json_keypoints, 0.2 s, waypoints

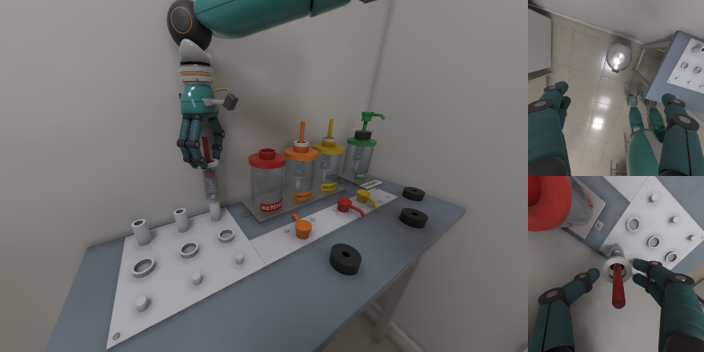R 535 -243 169, -1 0 -100, -43 90 1, 46, tips 0 -32 145, 12 31 146, -12 32 146. L 490 290 369, 0 0 -100, 0 -100 0, 126, tips 0 75 145, 12 -74 147, -12 -74 147. Base. Head -45 24. Camera 174 -65 292, 65 -64 -41, -70 -71 0
{"right": {"points": [535.6, -243.6, 288.8, 549.1, -273.1, 168.7, 520.3, -213.6, 169.0], "thumb": [0.0, -31.8, 145.3], "index": [11.5, 31.3, 146.4], "middle": [-11.5, 31.7, 146.5]}, "left": {"points": [489.8, 289.6, 488.7, 489.8, 216.6, 368.7, 489.8, 362.7, 368.8], "thumb": [0.0, 75.1, 145.4], "index": [11.5, -74.1, 146.5], "middle": [-11.5, -74.1, 146.5]}, "base": [0.0, 0.0, 0.000], "head": [-0.779, 0.418]}

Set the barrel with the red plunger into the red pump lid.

{"right": {"points": [535.5, -243.8, 281.8, 546.2, -267.0, 161.7, 523.4, -219.8, 162.0], "thumb": [0.0, -25.9, 145.1], "index": [11.5, 24.5, 146.3], "middle": [-11.5, 24.8, 146.4]}, "left": {"points": [489.6, 289.8, 489.1, 489.6, 216.9, 369.0, 489.5, 363.0, 369.2]}, "base": [0.5, 0.4, 0.000], "head": [-0.777, 0.419]}
